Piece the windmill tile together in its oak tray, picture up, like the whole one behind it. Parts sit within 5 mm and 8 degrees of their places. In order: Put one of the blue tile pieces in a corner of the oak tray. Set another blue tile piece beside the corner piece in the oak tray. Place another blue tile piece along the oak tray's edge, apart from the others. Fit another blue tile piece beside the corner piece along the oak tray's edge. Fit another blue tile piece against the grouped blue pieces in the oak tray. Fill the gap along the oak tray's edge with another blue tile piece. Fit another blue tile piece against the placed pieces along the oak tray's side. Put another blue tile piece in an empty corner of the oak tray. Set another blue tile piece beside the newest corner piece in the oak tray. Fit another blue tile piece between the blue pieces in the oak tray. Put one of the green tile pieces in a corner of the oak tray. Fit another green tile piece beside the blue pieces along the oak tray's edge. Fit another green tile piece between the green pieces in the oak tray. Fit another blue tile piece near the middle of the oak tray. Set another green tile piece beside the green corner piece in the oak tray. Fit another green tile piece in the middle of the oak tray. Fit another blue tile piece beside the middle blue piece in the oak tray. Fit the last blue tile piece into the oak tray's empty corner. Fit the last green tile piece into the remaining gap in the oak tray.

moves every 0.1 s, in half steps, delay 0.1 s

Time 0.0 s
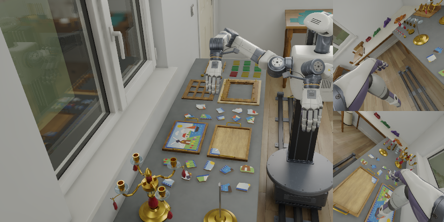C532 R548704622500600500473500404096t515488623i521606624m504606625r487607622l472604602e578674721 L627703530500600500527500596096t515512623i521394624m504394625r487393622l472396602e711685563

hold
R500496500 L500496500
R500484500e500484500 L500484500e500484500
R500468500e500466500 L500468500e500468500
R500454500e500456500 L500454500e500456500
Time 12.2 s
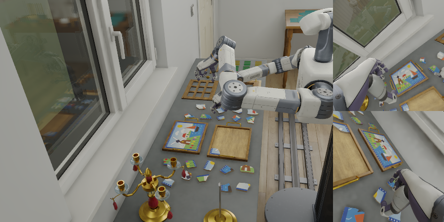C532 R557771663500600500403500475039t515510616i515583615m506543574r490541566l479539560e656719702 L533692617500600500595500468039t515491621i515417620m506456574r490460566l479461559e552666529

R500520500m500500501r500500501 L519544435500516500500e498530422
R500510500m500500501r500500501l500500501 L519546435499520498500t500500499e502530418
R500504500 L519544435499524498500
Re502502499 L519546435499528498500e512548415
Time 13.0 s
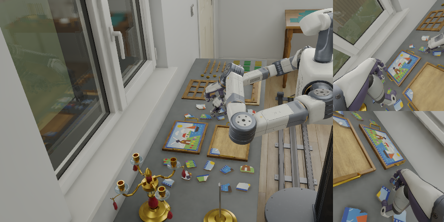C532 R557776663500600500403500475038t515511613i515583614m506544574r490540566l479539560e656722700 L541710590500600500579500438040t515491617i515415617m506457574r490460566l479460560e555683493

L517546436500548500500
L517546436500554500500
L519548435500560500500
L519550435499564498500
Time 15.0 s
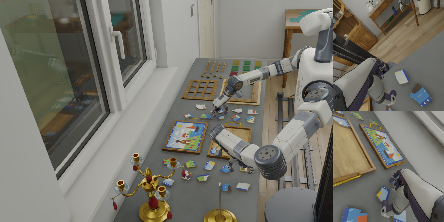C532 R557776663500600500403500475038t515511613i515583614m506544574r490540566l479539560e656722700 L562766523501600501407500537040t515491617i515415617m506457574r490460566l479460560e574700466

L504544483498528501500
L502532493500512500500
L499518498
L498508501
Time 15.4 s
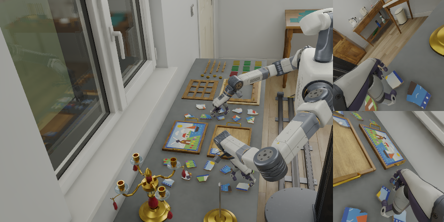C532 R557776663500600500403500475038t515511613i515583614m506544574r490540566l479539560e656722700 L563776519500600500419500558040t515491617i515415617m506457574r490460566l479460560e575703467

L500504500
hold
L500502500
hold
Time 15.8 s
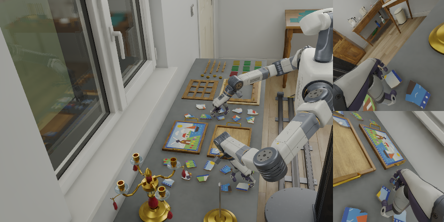C532 R557776663500600500403500475038t515511613i515583614m506544574r490540566l479539560e656722700 L562777519500600500419500558040t515491617i515415617m506457574r490460566l479460560e574703468

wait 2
R500502500
R501508502 L501502502
R501512502 L503504500
R503512500499500498500 L503506500
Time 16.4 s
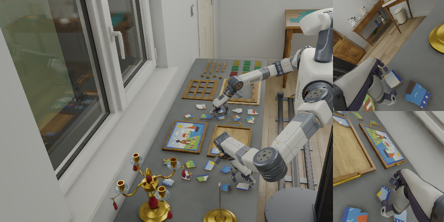C532 R557777664500600500403500475038t515511613i515583614m506544574r490540566l479539560e656722700 L563778519500600500419500558040t515491617i515415617m506457574r490460566l479460560e574704468

R503512500
R503512500 L500504500
R500512500 L500506500
R500512500 L501510502
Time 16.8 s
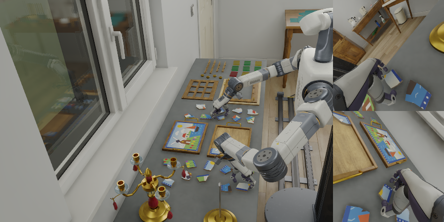C532 R557779664500600500403500475038t515511613i515583614m506544574r490540566l479539560e657722700 L563779519500600500419500558040t515491617i515415617m506457574r490460566l479460560e575704468

R500512500 L500510500
R500508500 L500508500
R498504501 L500506500
R500502500
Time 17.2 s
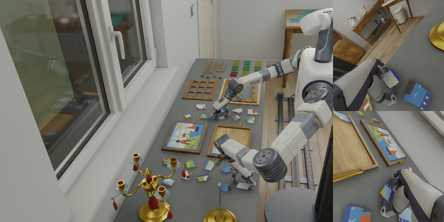C532 R557781664500600500403500475038t515511613i515583614m506544574r490540566l479539560e657723699 L563780519500600500419500558040t515491617i515415617m506457574r490460566l479460560e575705468

R500504500 L500504500
R500504500 L500504500
L500504500
R500500500 L500500500
Lt500501499
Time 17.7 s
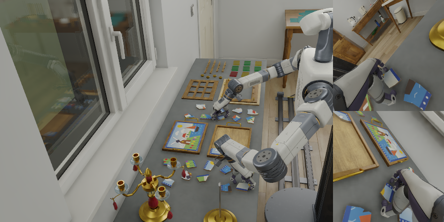C532 R557782664500600500403500475037t515511613i515583614m506544574r490540566l479539560e657724699 L563781519500600500419500558040t515491617i515415617m506457574r490460566l479460560e575705468

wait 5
R500502500
hold
R500504500
R500506500i500500501
R500500500t500500501
hold
hold
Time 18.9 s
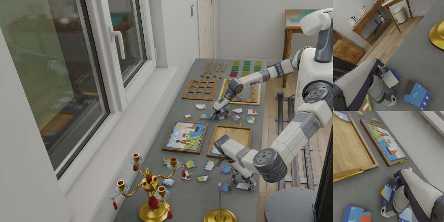C532 R557782664500600500403500475038t515511613i515583614m506544574r490540566l479539560e657724699 L563781519500600500419500558041t515492616i515415617m506457574r490460566l479460560e575705468

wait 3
R501502502t501505494i501496493 L500502500t500496496i500505492
R501504502 L500504500t500494492
Rt501505494i501496494 L502506499i500505493
R500502500t500504497i500496498 L502506499t501495494i501505496
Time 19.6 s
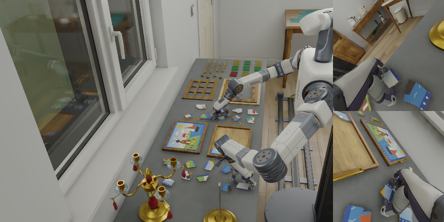C532 R557782664500600500403500475032t516515609i516579609m506544574r490540566l479539560e657724699 L563781519500600500419500558035t515488612i515420611m506457574r490460566l479460560e575705468

Rt500504499i500495500 Lt501496497i501505498
Rt500505500i500495501 Lt501495498
Rt501504500i501495500 Lt501495499i501505500
Rt500501499i500498499 Lt500498499i501503499
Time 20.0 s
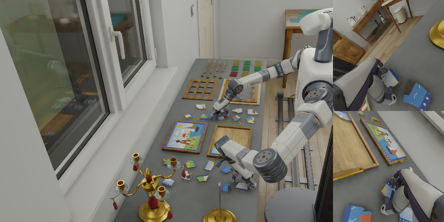C532 R557783664500600500403500475025t516519607i516574608m506544574r490540566l479539560e657724699 L563782519500600500419500558028t516483607i516424608m506457574r490460566l479460560e575706468

Rt500503499i500496498m500500498r500500498l500500498 Lt500494499i501507498m500500497r500499498l500500498
Rm500500497r500500497 Lt500489498i502511496r500500497
Rt500505499m500500497l500500497 Li502512496m500500497r500500497l501500497
Ri501495499m500500497r500500497 Lt500488497i502513496m500500497r500500497
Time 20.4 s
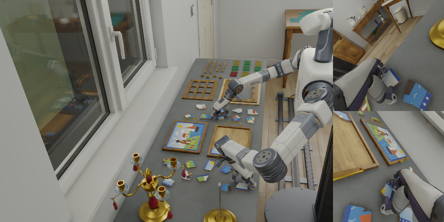C532 R557783664500600500403500475025t516519607i516573607m506544573r490540564l478539558e657724699 L563782519500600500419500558027t517483607i517424608m506457572r490460564l478460558e575706469

Rt500506499i501494499m500500497l501501498 Lm500500497r500500497l501499498
R500498500i501493498m500500497r500501498l501501498 Lm500500497r500500497l500500498
R500494500t501507498m500500497r500501498l501501498 Lm500500497r500500497l500500498
R500484500
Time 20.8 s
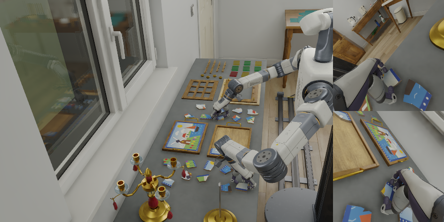C532 R557782664500600500403500475025t516519607i517574608m506544569r490540562l479540556e657724699 L563782519500600500419500558027t517482607i517424608m506457569r490460561l479460556e575706468

R499472498t500509497i501491497m500500498r500501498l500500498 Lm500500497r500499497l500499498
R497460484498506501500
R495448460500518500500t500510497i502490497m500501498r500501498l500500498
R493454428500532500500 Lm500499498r500499499l500499498
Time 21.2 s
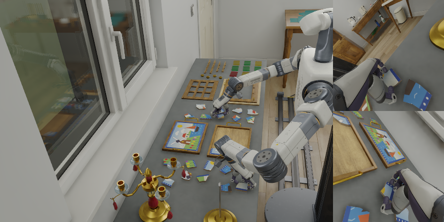C532 R557777663500600500403500477025t516519607i516574608m506544566r490542559l479541553e657722700 L563782519500600500419500558027t517482607i517424608m506457565r490459558l478459553e575706468

R491476401500546500500t501511497i502489496m500501498r500501498l500501499
R491496391500550500500
R490500400500546500500 Lm500499499r499499499
R492500421500538500500
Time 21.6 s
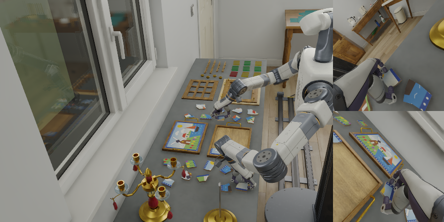C532 R556771645500600499400500505025t517519607i517574608m506545564r490543557l478541552e649734690 L563782519500600500419500558027t517482607i517424608m506456563r490459557l478458551e575706468

R495500447500526500500
R497508468500514500500
R500522487
R500528497t500512497i501488496m500500499r499501499l500500499
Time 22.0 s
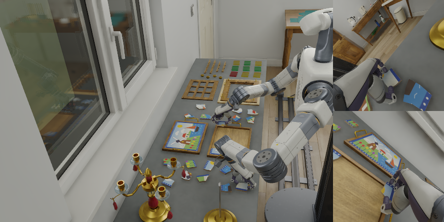C532 R554771632499600499403499526025t517519607i517574608m506545564r490543557l478542552e642742678 L563782519500600500419500558028t517482607i517424608m506455563r490458556l478458551e575706468

R500526500
R500520500
hold
R500504500
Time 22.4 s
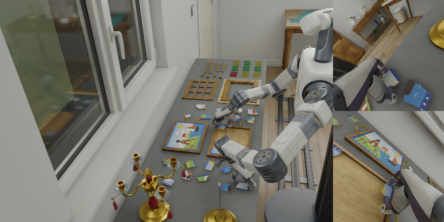C532 R555777632500600499403500526025t516519607i516574608m506545563r489543556l478542551e643743677 L563782519500600500419500558028t517482607i517424608m506455563r490458556l478458551e575706468

hold
R500500500
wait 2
R499502506496502501500
R499504508488502502500
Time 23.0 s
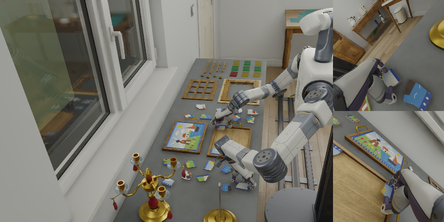C532 R555777632500600499403500526025t516519607i516574608m506545563r489543556l478542551e644744677 L563782519500600500419500558028t517482607i517424608m506455563r490458556l478458551e575706468

R501504507
hold
hold
hold
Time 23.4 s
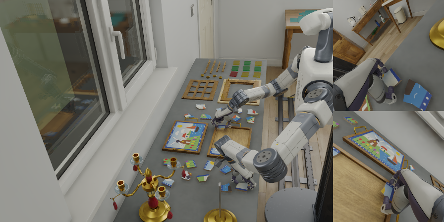C532 R554778633499600494404500527025t516519607i516574608m506545563r489543556l478542551e646743678 L563782519500600500419500558028t517482607i517424608m506455563r490458556l478458551e575706468

hold
R498502501498500501500
R497504503498498501500
R497506503
R498506501
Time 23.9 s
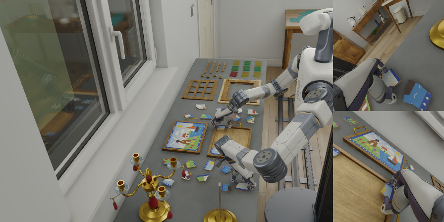C532 R554778633498600494404500526025t516519607i516574608m506545563r489543556l478542551e646743678 L563782519500600500419500558028t517482607i517424608m506455563r490458556l478458551e575706468

R500506500
R500506500
R498506501
R498504504
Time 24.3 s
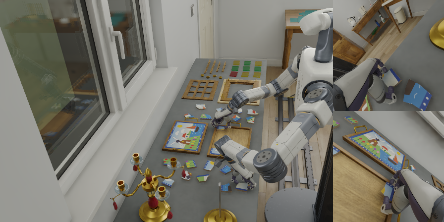C532 R554779633498600494403500526025t516519607i516574608m506545563r489543556l478542551e646743678 L563782519500600500419500558028t517482607i517424608m506455563r490458556l478458551e575706468

hold
R498502504
R500502503
hold
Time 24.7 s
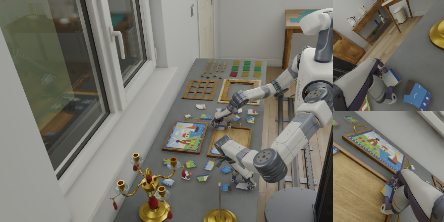C532 R554780634498600493403500526025t516519607i516573608m506545563r489543556l478542551e646743678 L563782519500600500419500558028t517482607i517424608m506455563r490458556l478458551e575706468

hold
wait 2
Rt500506498i501494498 L500496500
R500500500t500499500i500499500 L500490500
R500496500t499498500i500502500e497494505 L500480500
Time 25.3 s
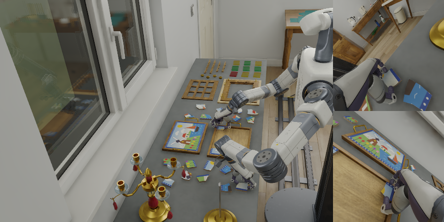C532 R554780634498600494403500526025t516519607i516573608m506545563r489543556l478542551e647743678 L563782519500600500419500558028t517482608i517424608m506455563r490458556l478458551e575705468

R500488500t499495502i499505500 L499472506500496500500
R500478500t499493507i498511508m500499503r500499502l500499501 L501470523500482500500
R500468500t499492509i499507508m500499507r501497504l500499503 L500474547500462500500
R498460501i500504507m500498507r500499503 L500478575500436500500
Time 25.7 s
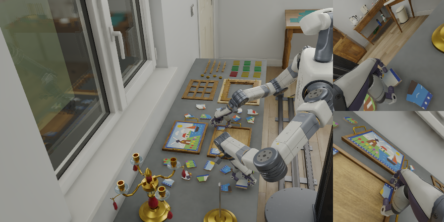C532 R554778634498600494403500526033t515514610i515579610m506545563r490543557l478541551e646742679 L563777521500600500416500554028t517482608i517424608m506455563r490458556l478458551e574704468

R499456506500504500500t499497503i500502503m500499507r500497504l501498506 L501478598500416500500
R503470529500516500500r500498504l501500503 L501478608500408500500t501488496r500499500
R506488557502532499500t501500500m500501503l500500503 L502480610502406499500e492514519
R509500596503554497500t501500500r500500502l501500502 L504486611502406499500e496512514
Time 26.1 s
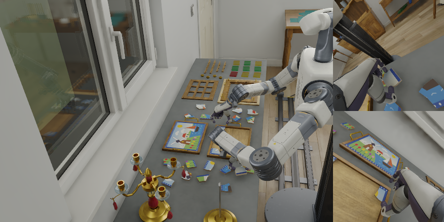C532 R554770636498600494405500530040t514509617i515584617m506543572r490540562l478539557e644741680 L563772539500600499400500503028t517482608i517424608m506455563r490458556l478458551e572707473

R509502625503570497500r500500502l501499503 L501494611503406500500e499514511
R511506639505578496500m500500501l501500501 L502500612503406500500
R511512636505576496500r500501502l500500501e502496506 L501500611501406502500
R510516619505568496500e495496504 L502500610501406502500
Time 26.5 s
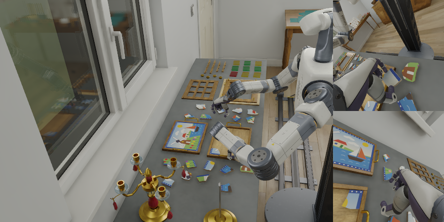C532 R556770660498600497428500569041t515509617i515585617m506544574r490539565l479539559e647741682 L564771562500600499420500440028t518482607i517424608m506455563r490457556l478458551e571711477

R507520600505556496500 L501500605501408502500
R506522573502540496500 L503502604501412502500e502542537
R503520547502526499500 L503502601503416503500e505554550
R502520524502516499500 L502502602503414503500e509562568
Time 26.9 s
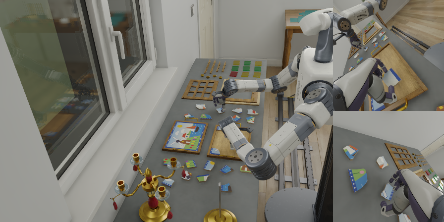C532 R557774681499600499462501592041t515509617i515585617m506544574r490540566l479539560e647740682 L564771584501600498474498403028t518482607i517424608m506455563r490457556l478458551e570716483

R502520509 L501502605503412503500e513570588
R501518502 L502502610503408503500
L502502610503406503500
L500500604503412503500
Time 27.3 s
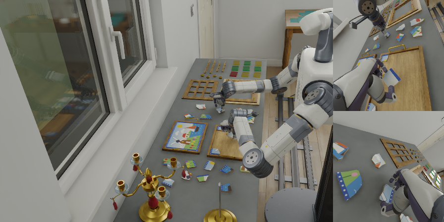C532 R558778685500600500468500595041t515509617i515585617m506544574r490540566l479539560e646741681 L564772606501600499536499407028t518482607i517424608m506455563r490457556l478458551e573731501

R500500500 L501502590500424503500
L501502567500442503500
L501502546500460503500
R499500498 L502504524500478503500
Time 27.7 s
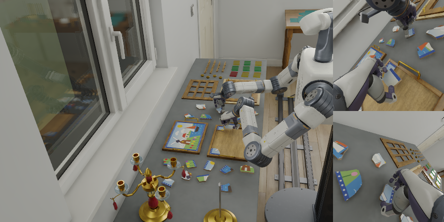C532 R558778685500600500468500595041t515509617i515585617m506544574r490540566l479539560e647741681 L564772625501600500579499439028t518482607i517424608m506455563r490457556l478458551e580741527

L500506510
L498506501e497498503
Le494496499
L499502498
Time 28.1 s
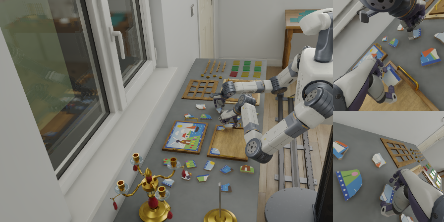C532 R558778685500600500468500595041t515509617i515585617m506544574r490540566l479539560e646741681 L564773628500600500585500447028t518482607i517424608m506455563r490457556l478458551e582742533

L500502500
hold
hold
R503500503 L500508500
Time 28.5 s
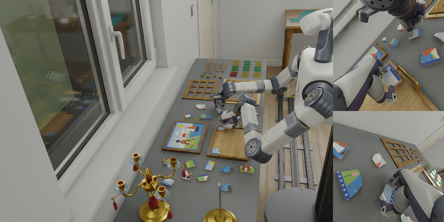C532 R558778685500600500468500595041t515509617i515585617m506544574r490540566l479539560e646741681 L564773628500600500585500447028t518482607i517424608m506455563r490457556l478458551e582741532

R505500503500498500500 L502516499
R504506502 L502520499500500497500
R501512502 L500516500
R500512500 L499510498
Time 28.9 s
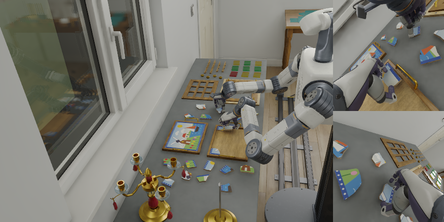C532 R558779685500600500467500594041t515509617i515585617m506544574r490540566l479539560e647741682 L565776628501600500585499447028t518482607i517424608m506455563r490457556l478458551e583742532

R500508500
L500502500
hold
hold
hold
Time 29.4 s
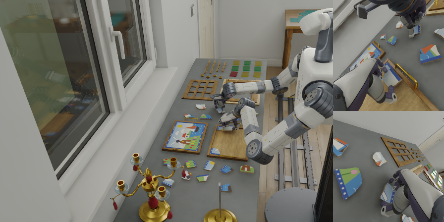C532 R558781685500600500467500595041t515509617i515585617m506544574r490540566l479539560e648741681 L564777628501600500585499447028t518482607i517424608m506455563r490457556l478458551e583743532

hold
R502506499t500505492i501495492 L503500497503500500500t498489496
R502510496 L505500493
R502508496t500504493i500496493
Rt501504496i501496497
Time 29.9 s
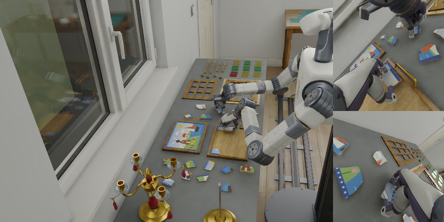C532 R559782685500600500467500595033t515513610i516580610m506544574r490540566l479539560e648742681 L565777627501600502585500447028t517482607i517424609m506455563r490457556l478458551e584743530

Rt501505497i501495498
Rt501505499
Rm500500499r500500499
Ri500495499m500500497r500500497l500500498
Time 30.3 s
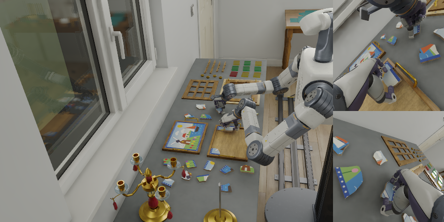C532 R559782685500600500467500595030t516516608i516578608m506544574r490540566l479539560e648742681 L565778627501600501585500447028t516482607i517424609m506455563r490457556l478458551e584743530

Rt500505499i500494499
Rt500506499m500500497r500500497l501500497
Rt500507499i501493499m500500497r500500497
Ri501492498m500500497r500500497l501501498
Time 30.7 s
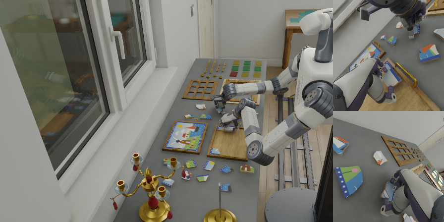C532 R559782685500600500467500594030t516516608i516578608m506544571r490540563l479539557e648742681 L565778627501600501585500447028t516482607i517424609m506455563r490457556l478458551e584743530

Rt500508498m500500497l500500498
Rt501509498i501491498m500500497r500501498l500500498
L500500503500498500500
Rt501510498i501490497m500500497r500501498l500501498 L498502504500496500500
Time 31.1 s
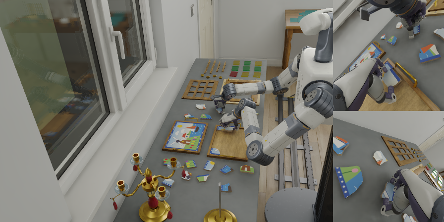C532 R559782685500600500467500595030t515516608i516578609m506544567r490541560l479540554e648742681 L565777627501600502585500447028t516482607i517424609m506455563r490457556l478458551e584743530

L500504503
Rt501512498i502488497m500501498r500501498l500501498 L500506500
L500508500
L498508501t500489497i501513495
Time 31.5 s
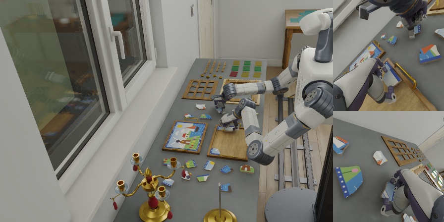C532 R559782685500600500467500595030t515516608i516578608m506544564r490542558l478541552e648742681 L565778628501600501586500448028t516482607i517424609m506455563r490457556l478458551e584743531

Rt501512497m500500499r499501498l500501499 L500508503
L498506504
hold
L498500501
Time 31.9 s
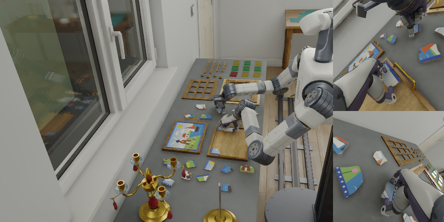C532 R559782685500600500467500595030t515516608i516578609m506545563r490542556l478542551e648742681 L565780628501600501586500448028t516482608i516424608m506455563r490457556l478458551e585744531

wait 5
Lt500494498i501507498
Lt500499500i500501500
Lt500502501i500498500
Lt499504503i499496502
